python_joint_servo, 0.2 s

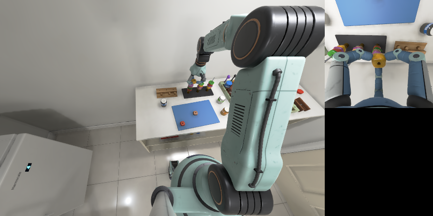R joints 0 35 89 0 52 -69, 553 3 175, 0 0 -100, 35 94 0, 30, tips 0 -23 132, 20 11 132, -20 11 132. Torso joints 317. Base. Camera 35 211 731, 49 0 -87, 1 -100 0
arm.servo_j([-0.006, 0.609, 1.550, -0.002, 0.907, -1.202])
arm.gripper.move(0.030)
arm.move_thumb(0.000, -0.023, 0.132)
arm.move_index(0.020, 0.011, 0.132)
arm.move_middle(-0.020, 0.011, 0.132)
torso.move(0.317)
base.move(0.000, 0.000, 0.000)

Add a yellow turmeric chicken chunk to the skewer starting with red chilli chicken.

arm.servo_j([-0.003, 0.649, 1.421, -0.002, 0.987, -1.188])
arm.gripper.move(0.015)
arm.move_thumb(0.000, -0.020, 0.130)
arm.move_index(0.015, 0.009, 0.130)
arm.move_middle(-0.015, 0.008, 0.130)
